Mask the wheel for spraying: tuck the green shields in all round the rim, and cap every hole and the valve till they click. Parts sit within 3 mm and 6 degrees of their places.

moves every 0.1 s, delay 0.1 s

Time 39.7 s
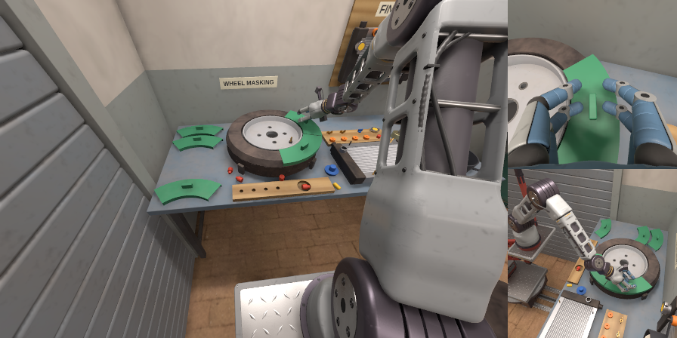C546 R564602445469564570591499541030t518477646i518523647m482525643r482475643e566500333

hold
hold
Rr500502501
hold
hold
R500491500t500497500i500503500m500506500r500494500
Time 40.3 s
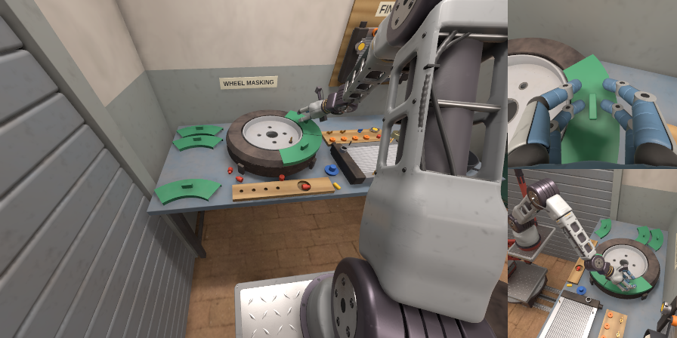C546 R564602445469564570591499541030t518477646i518523647m482520646r482480647e566500333

R497483498500498500500t500493500i500506500m500509500r500490500
R489482493501492499500t500490500i500510500m500512500r500487500
R479488486502486498500t500489500i500511500m500513500r500487500
R468492479503478497500t500490500i500511500m500511500r500489500
R459493474504472497500
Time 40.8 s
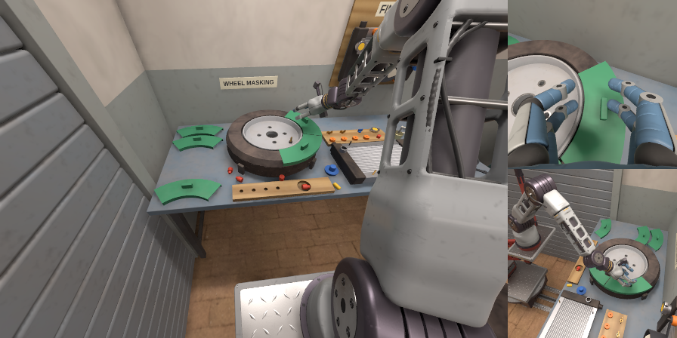C546 R556595440458563565582495557054t518464646i518535647m482535646r482465647e564495329

R453497470504469497500
R450499467504467497500
R449500467504467496500
R449500467504467497500
R448500467503466497500
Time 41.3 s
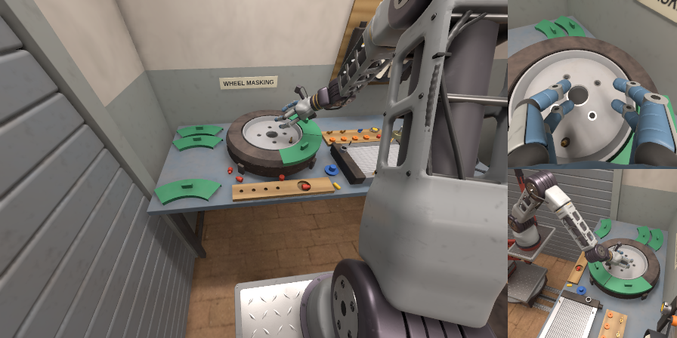C546 R529594423432563538537485592062t518461646i518539647m482538646r482461647e559494328

R449500467502466497500
R449500467502466497500
R449500467502467497500
R448500467502467497500
R447500466501467497500
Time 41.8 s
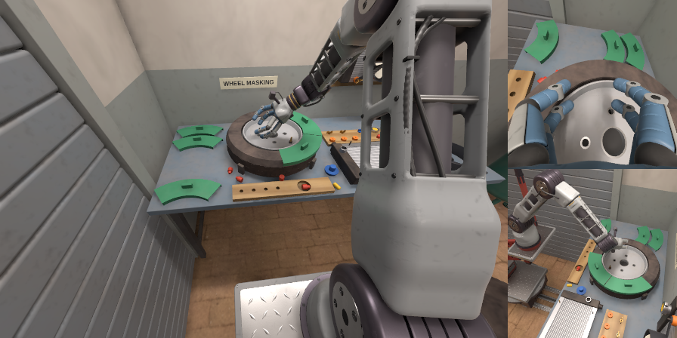C546 R505594406425567500484481597062t518461646i518539647m482538646r482461647e550495331

R448501467501467498500
R448502467500468497500
R448505467500468497500
R447508467499468497500
R448514468499468496500
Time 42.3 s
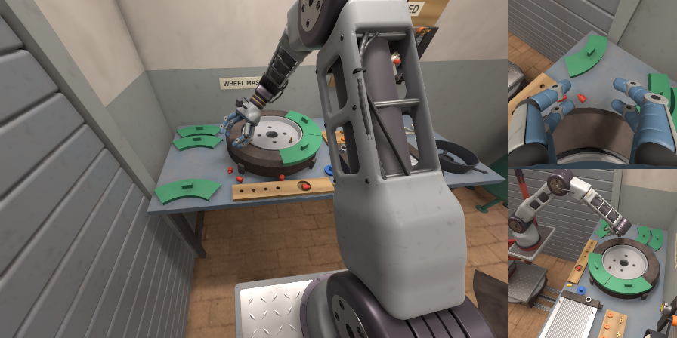C546 R478596387441571460431483571062t518461646i518539647m482538646r482461647e532500334

R448519469499469496500
R449523470498469496500
R451525470497470495500
R453526471498472494500
R456524473498475495500
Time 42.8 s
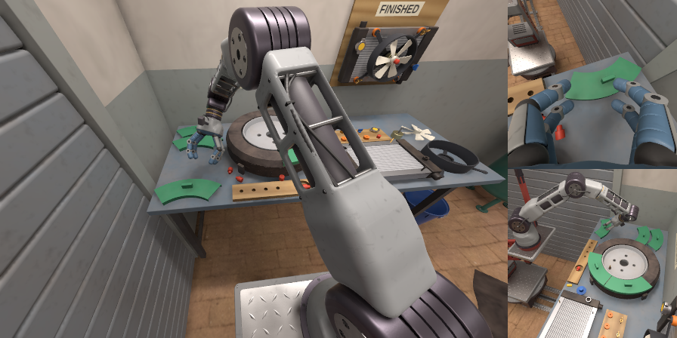C546 R450608369483572433402493518062t518461646i518539647m482538646r482461647e501519338

R463521478498479496500
R470517482498483496500
R479511487499488497500
R487508492499493498500
R494503497
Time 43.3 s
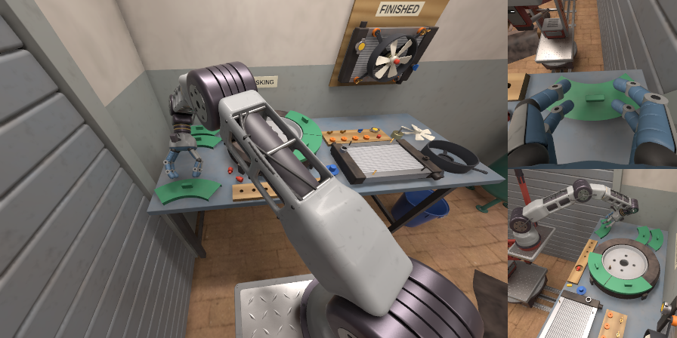C546 R436616360507571430400500490062t518461646i518539647m482538646r482461647e485535336

R498502499500499500500
hold
hold
hold
R500506497i500499500m500499500r500501500
R500512494t500509499i500487498m500487499r500513498
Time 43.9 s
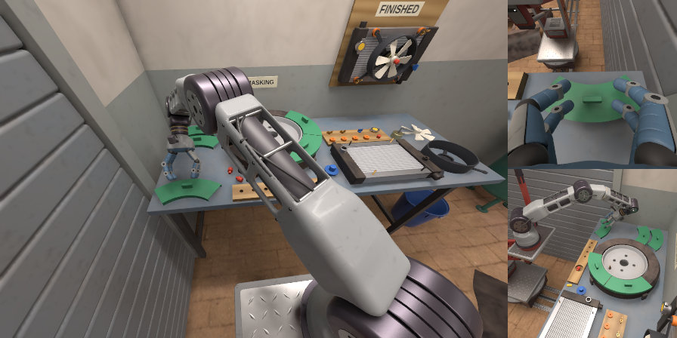C546 R436617360507571430401500489062t518461646i518539647m482538646r482461647e485535335

R501515492t500501500i500499500m500499500r500501500
R501514493t500507499i500491499m500491499r500509499
R500512494t500498501i500504501m500504501r500496501
R500509495
R500505497
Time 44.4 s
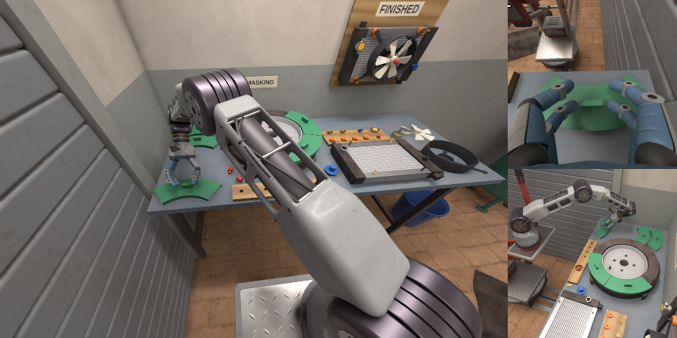C546 R436623357507571430401500489049t518467646i518532646m482531646r482468646e484536335

Rt500499500
hold
hold
Rm500481500r500519500
Rm500483501r500517501
Rm500483500r500517500
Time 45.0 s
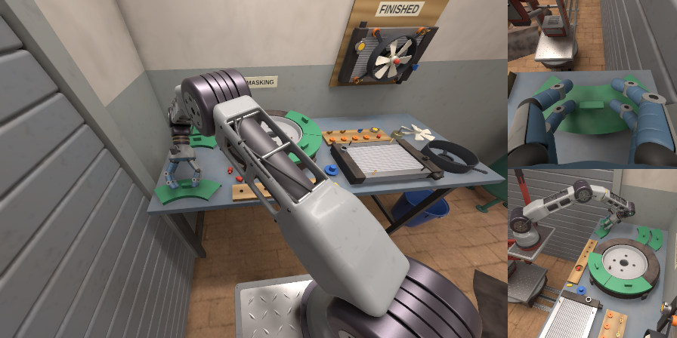C546 R436624356507571430401500489056t518464647i518536647m482533647r482467647e484536335

Rm500481498r500518499
Rm500479497r500520497
Rr500520496
Rm500480495
Rr500521495
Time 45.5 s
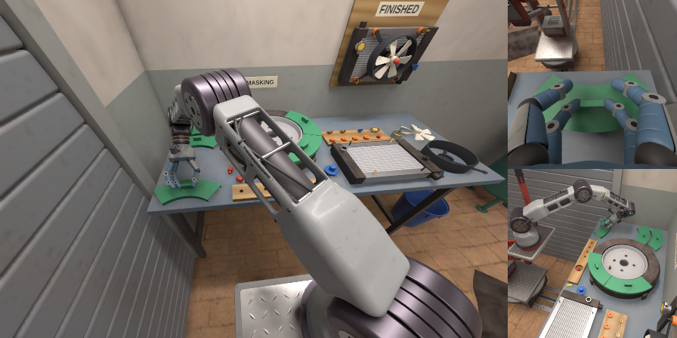C546 R436624356507571430401500489055t518464647i518536647m482525651r482474651e484536335

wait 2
R501493500
R502483500500499500500
R505475501504494500500
R510473501508487499500
R515470502512480499500
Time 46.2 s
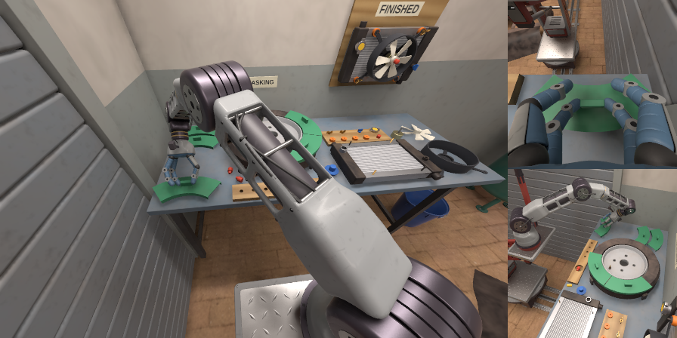C546 R438617356511574433401500484056t518464647i518536647m482525651r482474651e484528331

R519470503514475499500
R520471503513473499500
R519473504511473498500
R516478504508476498500
R513483503506481498500
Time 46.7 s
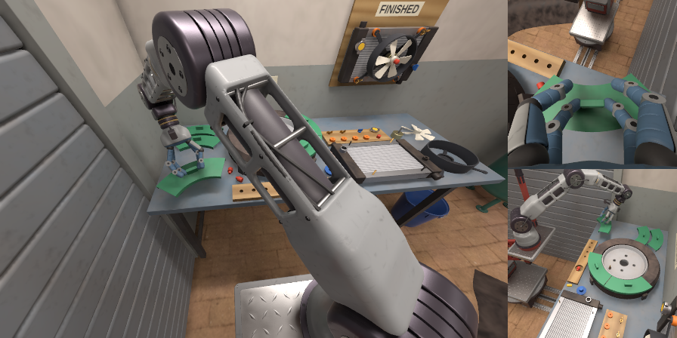C546 R447604359535584458415509447056t518464647i518536647m482525651r482474651e485514322

R508491502503489499500
R503496501
hold
hold
R507494502502491499500
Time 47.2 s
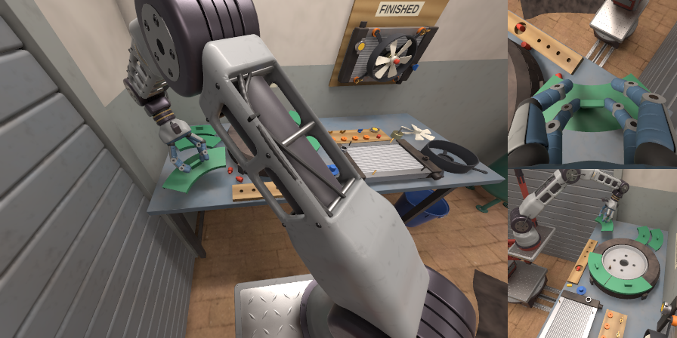C546 R451599360542585470426513434056t518464647i518536647m482525651r482474651e486508317

R516488504504481498500
R523483506505473497500
R528484508505469496500
R531487510504466495500
R533492511502465494500
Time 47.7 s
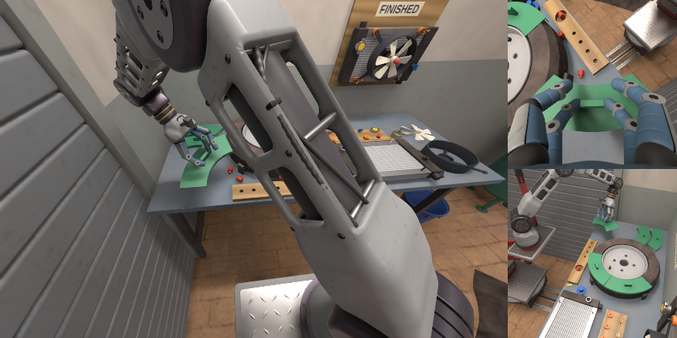C546 R464592364555584500466522409056t518464647i518536647m482525651r482474651e491496308

R533497512501465493500
R533499512500465493500
R532501512499465492500
R531501511498466491500
R529502511497466491500
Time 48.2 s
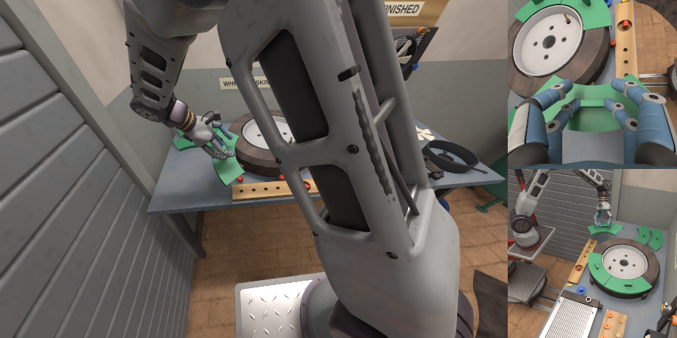C546 R481591372555576535530521407056t518464647i518536647m482525651r482474651e501485299

R529503512497466490500
R528504511496468490500
R525505510496470490500
R521504508497474492500
R516503507497479493500
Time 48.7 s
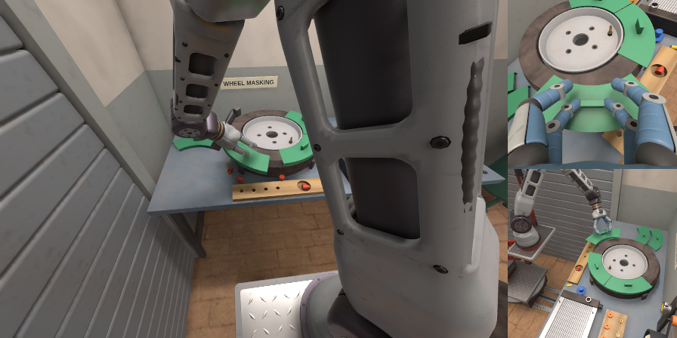C546 R493593377542571556575507434056t518464647i518536647m482525651r482474651e509480296

R512502505498485495500
R508502503499490496500
hold
hold
hold
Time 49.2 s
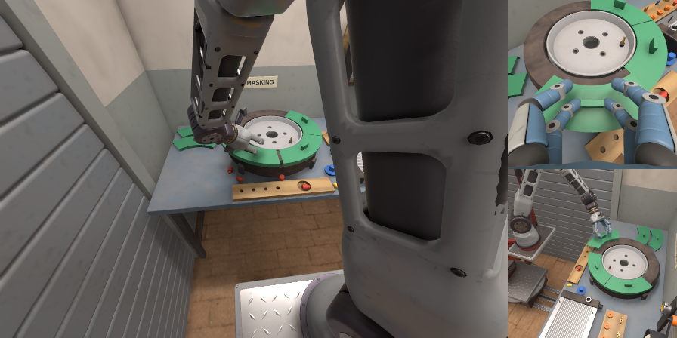C546 R497594379536570562587500450056t518464647i518536647m482525651r482474651e514477294

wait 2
R503501507
R507501513
R508502516501500500500
R508502515
R506505512
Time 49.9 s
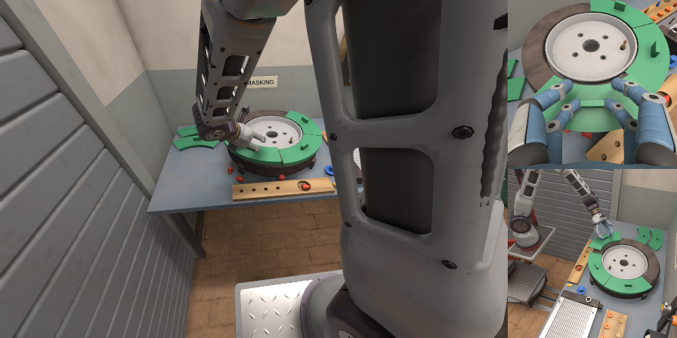C546 R499594384536570562587500450056t518464647i518536647m482525651r482474651e514478297

R504508507
R501510503
R500511501
R500510500
R500510500
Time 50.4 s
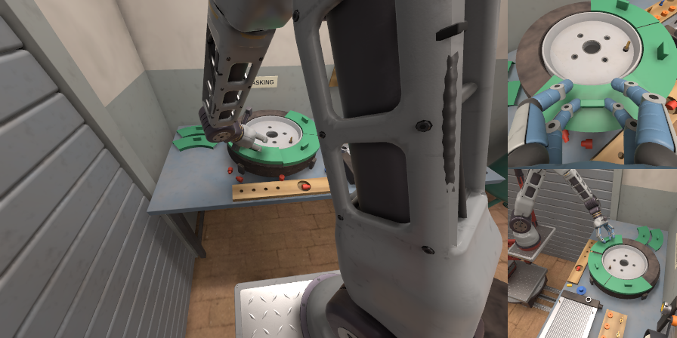C546 R501599387536569562587500450056t518464647i518536647m482525651r482474651e513481302

R500506500
hold
hold
Rm500509500r500491500
Rm500513500r500487500
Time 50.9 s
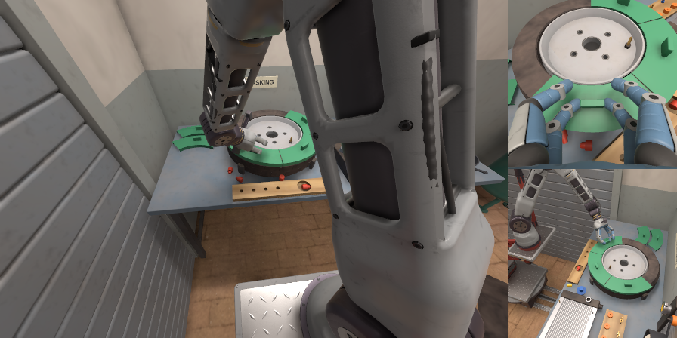C546 R501601387536569562587500450056t518464647i518536647m482525651r482474651e512482303

Rm500517499r500482499
Rm500510499r500490499
Rm500499498r500501498
Rm500494497r500507497
hold
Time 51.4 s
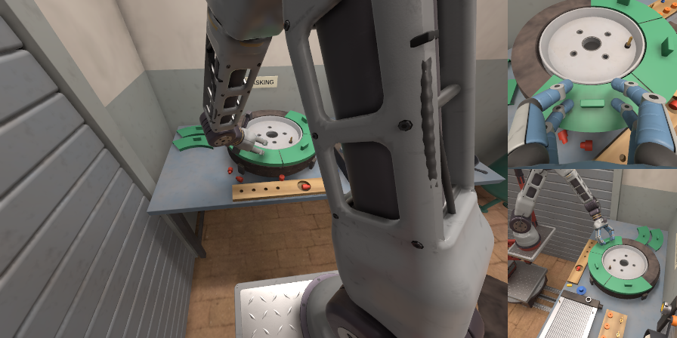C546 R501601387536569562587500450056t518464647i518536647m482537649r482462650e512482303

Rm500497498r500504498
hold
Rr500500499
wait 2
R500491500t500498500i500502500m500505500r500495500
R499482500501502502500t500497500i500503500m500506500r500494500
R498481501502506507500
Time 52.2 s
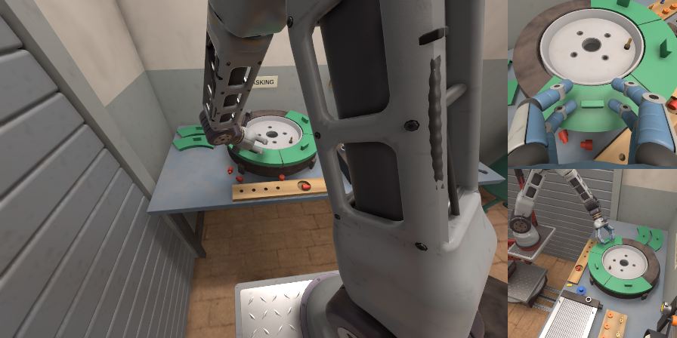C546 R501599387536569562587500450057t518463647i518536647m482534647r482465647e513481302

R497486503503512512500
R496488504505518516500
R494490504508521519500
R492492504510524521500
R490495505511525522500
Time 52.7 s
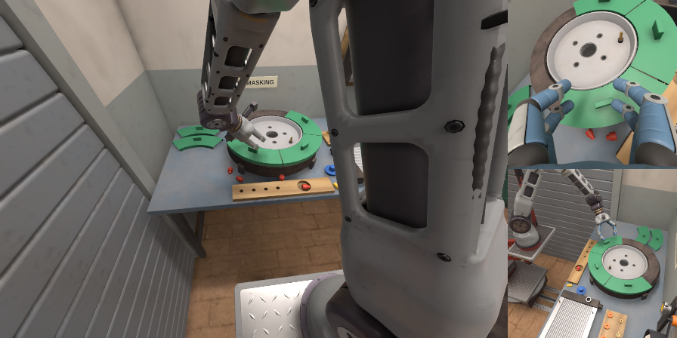C546 R499592389534573560566527430061t518461647i518538647m482538647r482462647e516478298

R487498506511526522500
R486500507511526522500
R485501507511526522500
R484503507510526522500
R483503507510526522500
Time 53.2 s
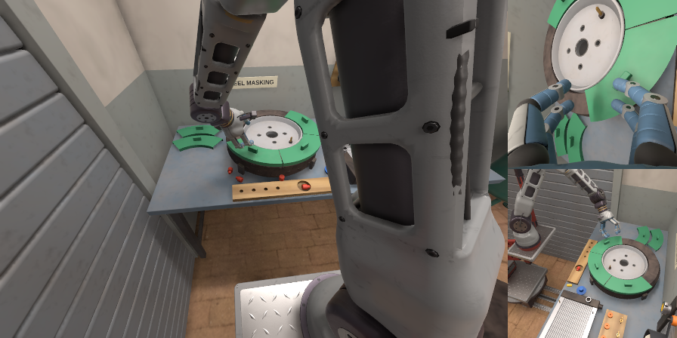C546 R491591392532575558504560420061t518461647i518538647m482538647r482462647e513481301

R482504507510526522500
R482503507510526522500
R481503508509526522500
R480504508509526522500
R480504509509526522500
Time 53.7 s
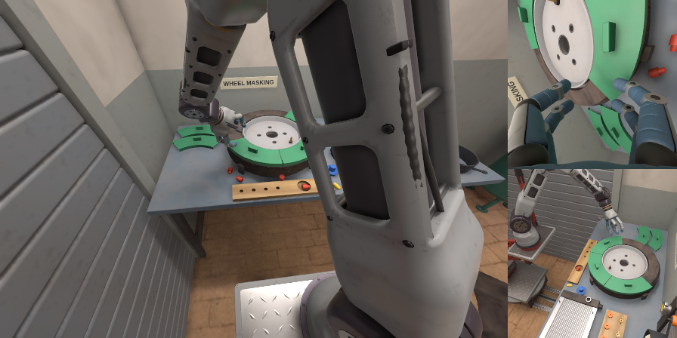C546 R481593396529577557445562444061t518461647i518539647m482538647r482462647e508484304

R480503509508527522500
R479502510508527522500
R478502510508527522500
R478502510508527522500
R478502511508527522500
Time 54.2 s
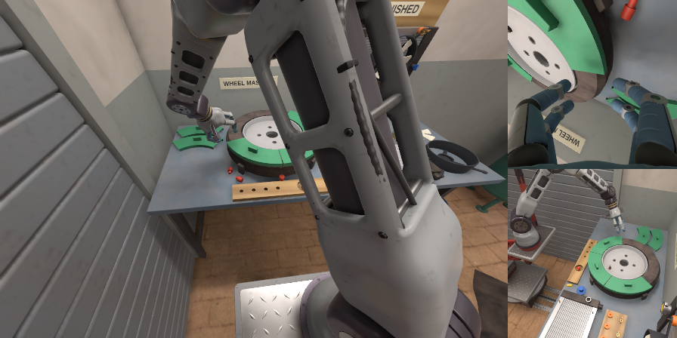C546 R471595401525580555410540484061t518461647i518539647m482538647r482462647e504488308

R477502512507527522500
R477501512507527521500
R477501512507527521500
R477502513507527522500
R478502514506527522500
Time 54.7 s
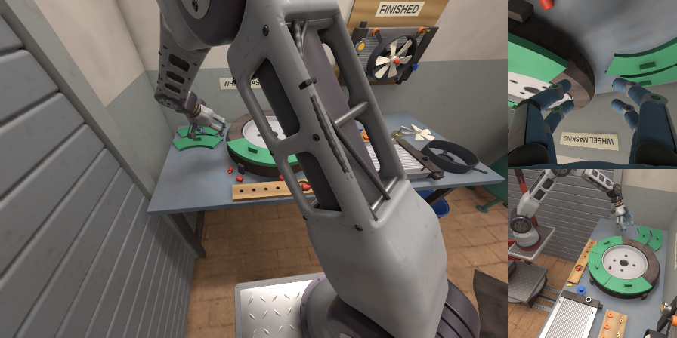C546 R457596408520582554408497539061t518461647i518539647m482538647r482462647e498495313

R479503514506527522500
R479503514506528521500
R480504514505528521500
R480505514505527522500
R482506515505527522500
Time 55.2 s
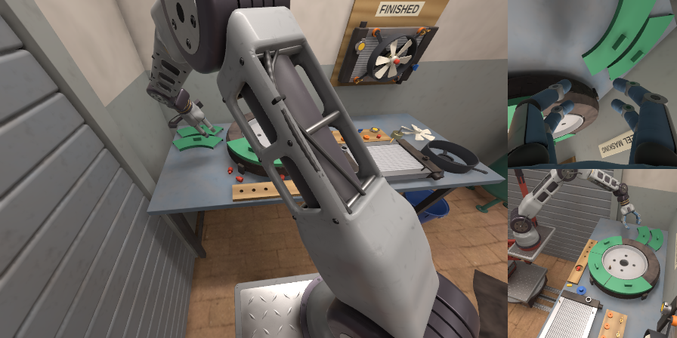C546 R447597414515583553441465573061t518461647i518539647m482538647r482462647e493502317

R483507514505528521500
R485508514505528521500
R485508514504528522500
R486510514503528522500
R488510513503528521500
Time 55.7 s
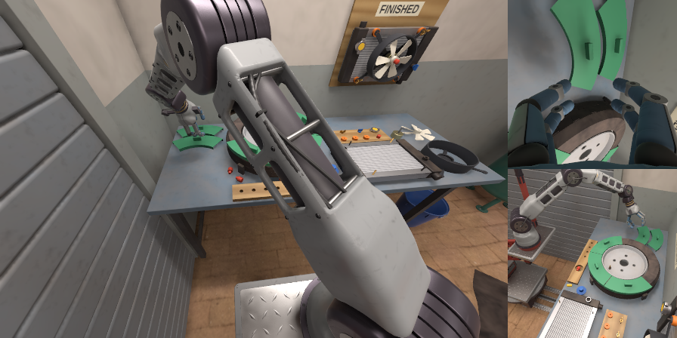C546 R438602423509584553507446584061t518461647i518539647m482538647r482462647e489512323

R489511512502528521500
R490511512502528522500
R490512512502528522500
R491512512501528521500
R492512511500528521500
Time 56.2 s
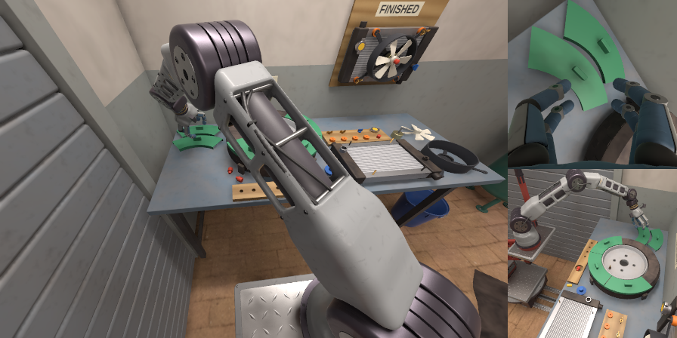C546 R433608429503585552566459563061t518461647i518539647m482538647r482462647e487520328

R493513511500528521500
R493513510500528521500
R493513509500526520500
R494511507501522517500
R496509506501517514500
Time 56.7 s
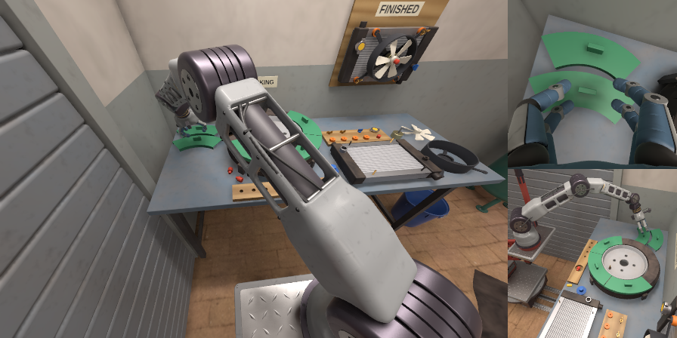C546 R429614434497585552595487527061t518461647i518539647m482538647r482462647e486526332

R497506504501512510500
R499504502501508507500
R499502501501504503500
hold
R499501500500500500500
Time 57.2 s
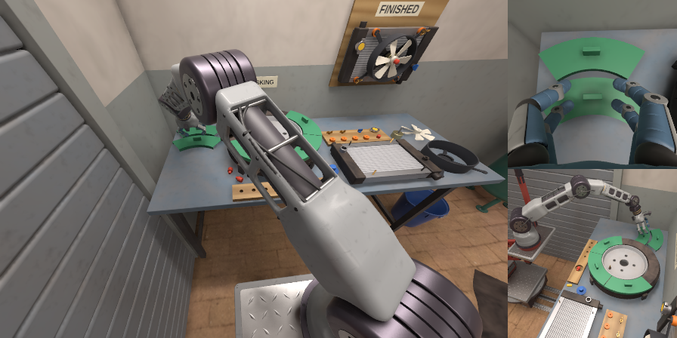C546 R428616435495584554599500510061t518461647i518539647m482538647r482462647e486528333

hold
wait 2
R500506503t500501500i500499500m500499500r500501500
R500512506t500509499i500488498m500488498r500512498
R500516508t500501500i500499500m500499500r500501500
R499514507t500507499i500490499m500490499r500510499
